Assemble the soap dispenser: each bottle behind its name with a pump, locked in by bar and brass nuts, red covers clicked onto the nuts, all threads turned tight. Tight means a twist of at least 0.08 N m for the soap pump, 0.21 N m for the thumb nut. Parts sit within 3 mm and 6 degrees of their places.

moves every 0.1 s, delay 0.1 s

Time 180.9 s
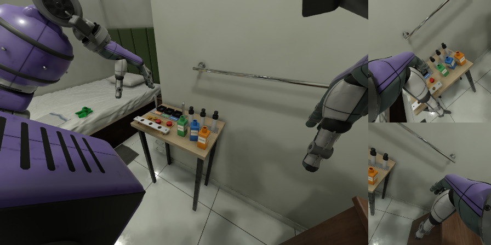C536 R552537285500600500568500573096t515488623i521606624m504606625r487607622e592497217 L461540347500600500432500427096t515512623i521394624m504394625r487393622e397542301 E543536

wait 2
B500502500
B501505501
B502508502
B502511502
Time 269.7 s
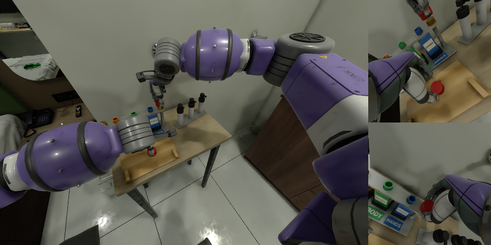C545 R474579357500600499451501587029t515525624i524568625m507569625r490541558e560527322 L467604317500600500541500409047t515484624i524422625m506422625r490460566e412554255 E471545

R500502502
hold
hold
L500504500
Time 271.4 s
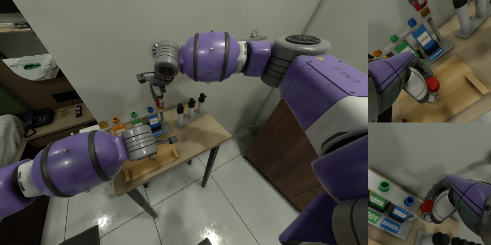C545 R474580359500600500452500588029t515525624i524568625m507569625r490542556e560528322 L467612317500600500541500409043t515482624i524425625m506424625r490460566e413559254 E471545

Lt500496500i500505500m500505500
L500498500t500496500i500505500m500505500
L500493500t500496500i500502500m500505500
L499485500t500501500i500499500m500505500
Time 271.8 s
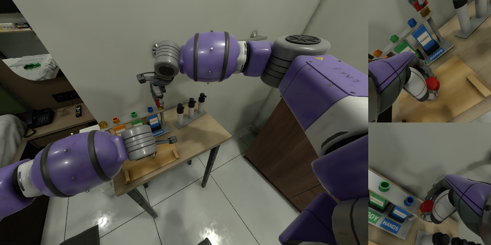C545 R474580359500600500452500588029t515525624i524568625m507569625r490542556e560528322 L467611317500600500541500409032t515477625i524430625m506430625r490460566e413559254 E471545

L496473501t500495499i500503499m500502499e496483503
L491462503500499500500t501489498i499505499m500503498r500500497e492477502
L482458506500498500500t500490498m500501499e489475498
L473459508500498500500t500492498i499503499m500502499r500500497e485476493
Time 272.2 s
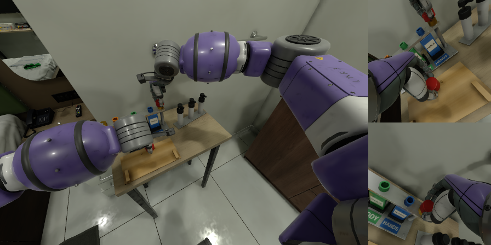C545 R474580359500600500452500588029t515525624i524568625m507569625r490542556e560528322 L465601318500600500541500409031t515477625i524431625m506432625r490460565e411553255 E471545

L463463511500498500500t500492498i500505499m500503499r500500497e483478489
L458469513500498500500t501491498m500505498r500500497e482480486
L455474514500497500500
L453478514i499506499r500500497
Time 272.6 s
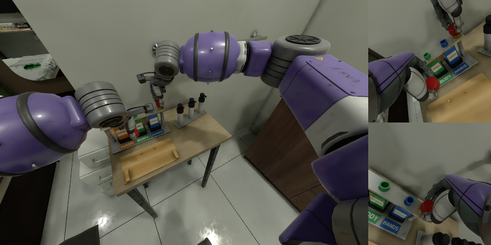C545 R474580359500600500452500588029t515525624i524568625m507569625r490542556e560528322 L452586322500600500544500410030t515476624i524431625m506431625r490460561e404544251 E471545

L452481514500498500500m500504499
L452482515500498501500
L458490513500498501500t501489498m500505499r500499498
L466499511501498500500t501487497i499507498
